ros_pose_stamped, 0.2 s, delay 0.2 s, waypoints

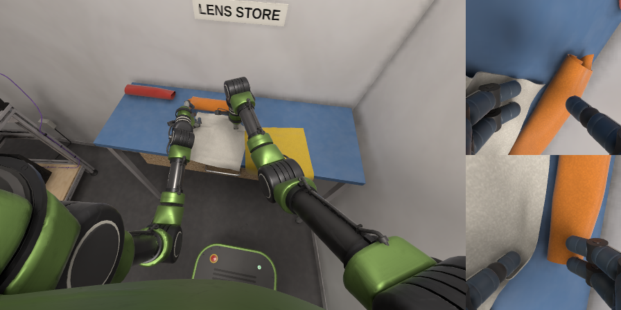R 714 108 879, 60 14 -78, 76 19 62, 44, tips 0 -31 146, 12 30 147, -12 30 147. L 693 292 879, 77 0 -64, 59 39 71, 43, tips 0 31 146, 12 -30 147, -12 -30 147. Base. Camera 101 13 1560, 51 9 -86, 17 -99 0
right_pose: {position: {x: 0.7136, y: 0.1081, z: 0.8788}, orientation: {x: 0.583, y: 0.744, z: 0.257, w: 0.204}}
right_gripper: {position: 0.0439}
right_thumb: {thumb_x: 0.0000, thumb_y: -0.0310, thumb_z: 0.1458}
right_index: {index_x: 0.0115, index_y: 0.0300, index_z: 0.1467}
right_middle: {middle_x: -0.0115, middle_y: 0.0301, middle_z: 0.1469}
left_pose: {position: {x: 0.6925, y: 0.2921, z: 0.8788}, orientation: {x: 0.501, y: 0.755, z: 0.234, w: 0.354}}
left_gripper: {position: 0.0433}
left_thumb: {thumb_x: 0.0000, thumb_y: 0.0308, thumb_z: 0.1459}
left_index: {index_x: 0.0115, index_y: -0.0298, index_z: 0.1467}
left_middle: {middle_x: -0.0115, middle_y: -0.0296, middle_z: 0.1467}
base: {forward: 0.0000, left: 0.0000, turn_left: 0.000}

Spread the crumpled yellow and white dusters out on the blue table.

right_pose: {position: {x: 0.7126, y: 0.1019, z: 0.8788}, orientation: {x: 0.583, y: 0.743, z: 0.257, w: 0.205}}
right_gripper: {position: 0.0442}
right_thumb: {thumb_x: 0.0000, thumb_y: -0.0303, thumb_z: 0.1458}
right_index: {index_x: 0.0115, index_y: 0.0298, index_z: 0.1467}
right_middle: {middle_x: -0.0115, middle_y: 0.0295, middle_z: 0.1469}
left_pose: {position: {x: 0.6925, y: 0.2922, z: 0.8784}, orientation: {x: 0.504, y: 0.754, z: 0.233, w: 0.351}}
left_gripper: {position: 0.0455}
left_thumb: {thumb_x: 0.0000, thumb_y: 0.0304, thumb_z: 0.1458}
left_index: {index_x: 0.0115, index_y: -0.0358, index_z: 0.1477}
left_middle: {middle_x: -0.0115, middle_y: -0.0292, middle_z: 0.1467}
base: {forward: 0.0000, left: 0.0007, turn_left: 0.000}
